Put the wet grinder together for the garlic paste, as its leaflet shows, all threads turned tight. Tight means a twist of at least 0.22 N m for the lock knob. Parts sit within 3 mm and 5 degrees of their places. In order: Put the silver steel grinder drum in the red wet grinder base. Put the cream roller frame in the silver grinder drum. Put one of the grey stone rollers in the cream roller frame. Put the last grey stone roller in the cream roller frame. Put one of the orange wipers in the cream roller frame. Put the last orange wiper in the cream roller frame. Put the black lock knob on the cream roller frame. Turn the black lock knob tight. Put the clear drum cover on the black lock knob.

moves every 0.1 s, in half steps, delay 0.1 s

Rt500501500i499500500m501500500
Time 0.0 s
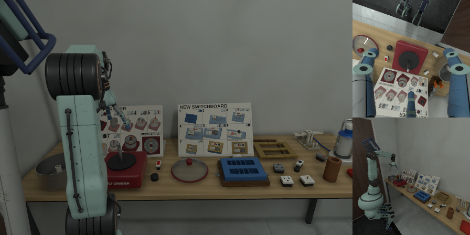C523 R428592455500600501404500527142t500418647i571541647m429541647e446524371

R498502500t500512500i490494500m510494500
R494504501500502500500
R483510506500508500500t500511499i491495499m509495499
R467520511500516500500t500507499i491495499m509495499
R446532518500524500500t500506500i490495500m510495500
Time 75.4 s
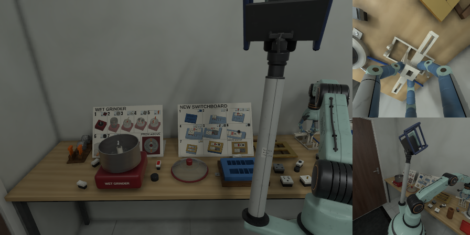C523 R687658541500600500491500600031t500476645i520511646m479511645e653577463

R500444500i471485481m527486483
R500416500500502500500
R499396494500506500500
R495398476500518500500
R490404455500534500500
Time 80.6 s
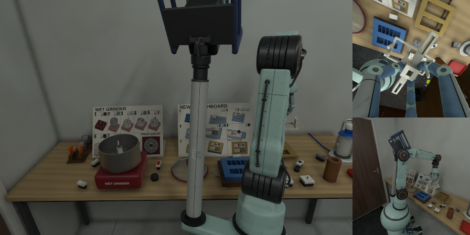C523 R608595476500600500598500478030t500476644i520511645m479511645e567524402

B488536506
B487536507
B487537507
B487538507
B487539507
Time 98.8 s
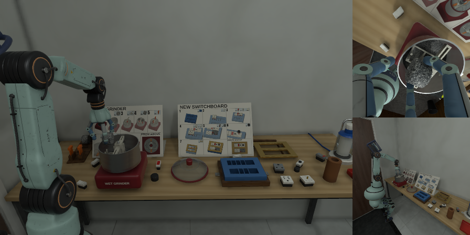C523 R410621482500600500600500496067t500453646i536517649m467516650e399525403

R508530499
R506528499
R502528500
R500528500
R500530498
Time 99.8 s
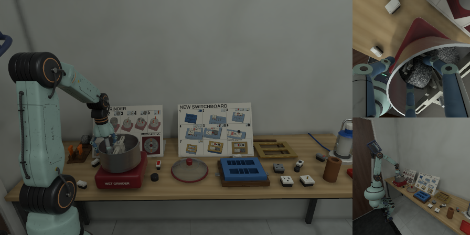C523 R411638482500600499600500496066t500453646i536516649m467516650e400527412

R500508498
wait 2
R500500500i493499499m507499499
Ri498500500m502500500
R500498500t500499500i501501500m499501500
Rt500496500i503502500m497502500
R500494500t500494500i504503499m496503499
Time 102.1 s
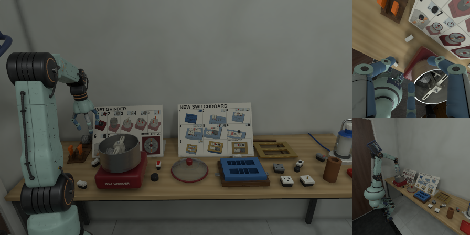C523 R385613498501600506600499499078t500453647i541524647m459524647e398527413

R400522566510496503500
R400522566510496503500
R407526569510496501500
R417534574510498501500
R430542580512498502500
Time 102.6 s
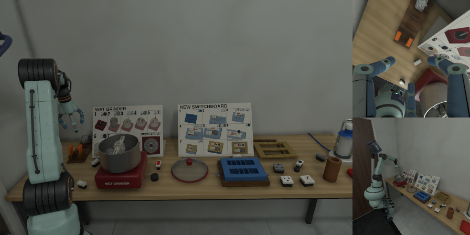C523 R358619517500599514600499503078t500453647i541524647m459524647e389534431

R443548585514498502500
R457552587514498502500
R470558589516498502500
R482560589516500502500
R488562588516500502500
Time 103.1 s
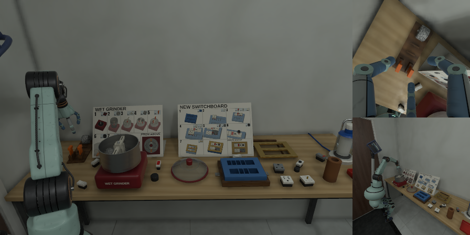C523 R343632540499597525600500504078t500453647i541524647m459524647e378548449

R491564582514500502500
R492568574512500500500
R495562555
R498550533506500501500
R500532516
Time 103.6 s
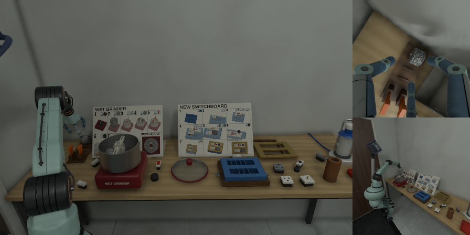C523 R340648561499594534600500504078t500453647i541524647m459524647e373566463

R501516508
R503506504
hold
R500500500
hold
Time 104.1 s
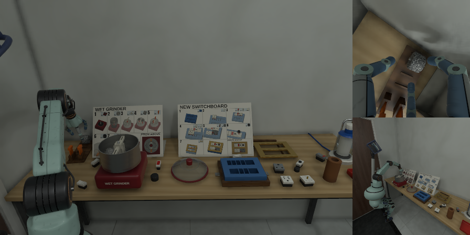C523 R340653563498593536600500504078t500453647i541524647m459524647e373569465

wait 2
R500504500
R500508502
R499520506
R497530510
R498536512500498500500
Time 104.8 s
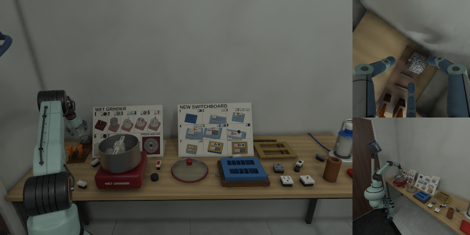C523 R339655564498593536600500504078t500453647i541524647m459524647e372570465

R498534512
R498534512500500500500
R499532510
R501522508
R501512504
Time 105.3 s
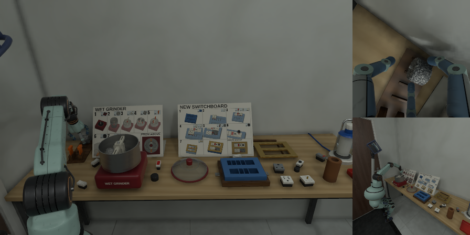C523 R339665567498593536600500505078t500453647i541524647m459524647e371578469

hold
hold
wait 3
Ri490494501m511493500
Rm511494501
Ri490494501m510494500
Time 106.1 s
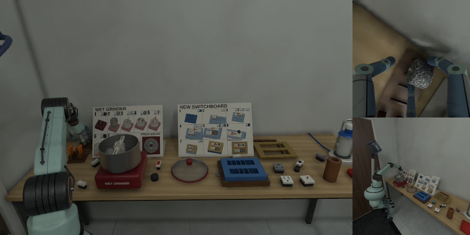C523 R339666568498593536600500505076t500453647i539523647m461523647e371579470

Ri490494500m511495500
Ri488495499m512495499
hold
hold
hold
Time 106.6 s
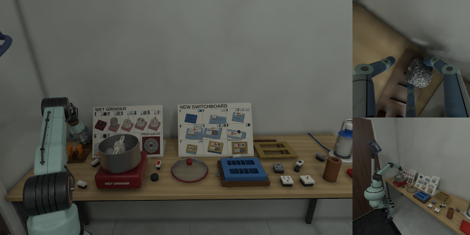C523 R339666568498593536600500505067t500453647i535518649m466518649e371579470

hold
hold
R498498500
R499490496
R499474490
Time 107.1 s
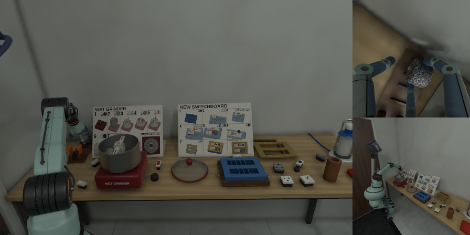C523 R339666568498593536600500505067t500453647i535518649m466518649e371579469

R502454484
R504432469498498498500
R504420457495494497500
R508412440492486497500
R512410426485482496500
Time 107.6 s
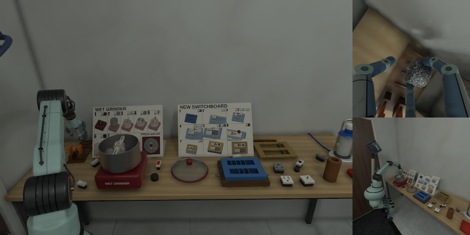C523 R339652561498594535600499507066t500453647i534517649m465517649e373567463

R515408417483478494500
R519412415481474495500
R526412414481468495500
R535416414483462494500
R549428419485450492500
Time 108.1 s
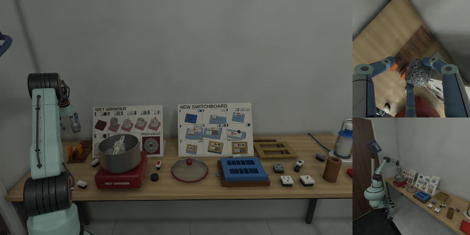C523 R344628538496598521595497530066t500453647i534517649m465517649e380547448

R568438420487438492500
R587454427491426491500
R598468438495418491500
R607478443497412490500
R610484447497410490500
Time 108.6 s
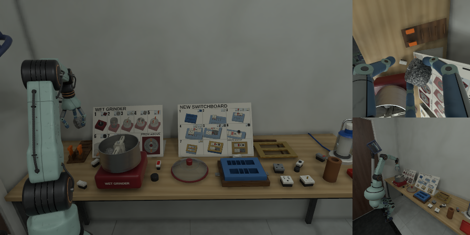C523 R364614517495599510559495580066t500453647i534516649m465516649e392534430

R614486446497406490500
R614486446499408490500
R612486446499408492500
R612486446497408492500
R614486448497408492500
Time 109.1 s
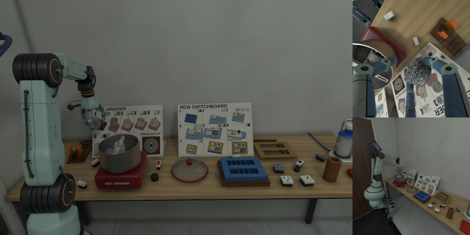C523 R395611502497600506476493597066t500453647i534516649m465516649e399528415

R614486448497406494500
R608488449497412494500
R600488452497416494500
R589488457497426494500
R574492466497440496500
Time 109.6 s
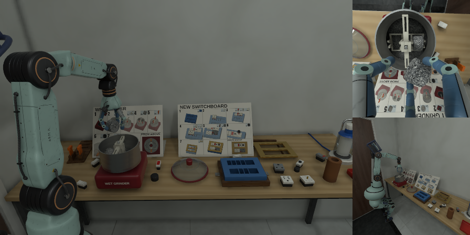C523 R425607488498600502411497545066t500453647i534516649m465516649e400526407

R561498471498452498500
R546508480498464498500
R530522486498476498500
R515532494500488498500
R508526497500494498500
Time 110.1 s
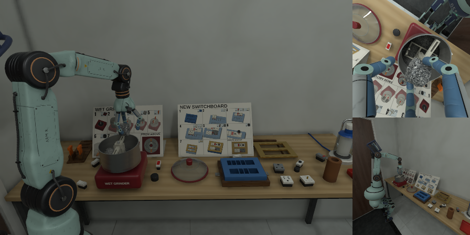C523 R439609481499600500400499505066t500453647i534516649m465516649e400526407

R502514498
hold
hold
hold
hold
hold
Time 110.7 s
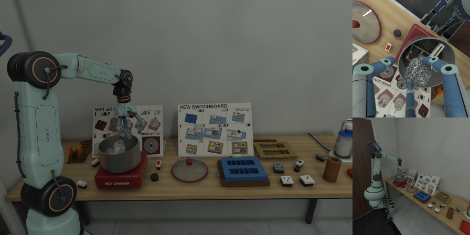C523 R440613481500600500400500503066t500453647i534516649m465516649e401526408

R502504502500500502500
R506510501501500504500
R506520501501500504500
R504530499
R502534500500502502500
R500532500
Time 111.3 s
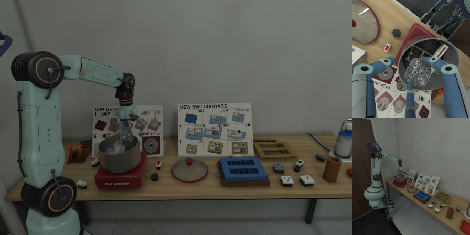C523 R441618481498600500400498503066t500453647i534516649m465516649e402526410

R494530501500500500500
R490530499
R494528499
R498528500
R500530500
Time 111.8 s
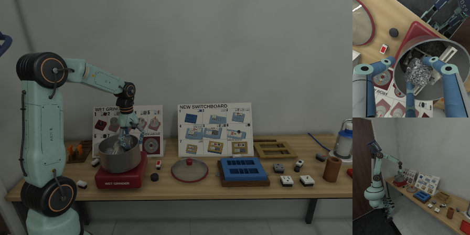C523 R440627481498600500400498503066t500453647i534516649m465516649e403527413

R502532500
R502532498
R502532498
R502528500
R500522500
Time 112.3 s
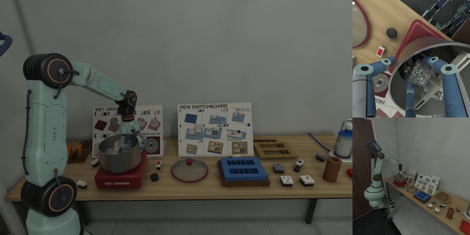C523 R440636481498600500400498503066t500453647i534516649m465516649e406529417

R500514500
R500508500
hold
hold
R500502500i492499499m509499499
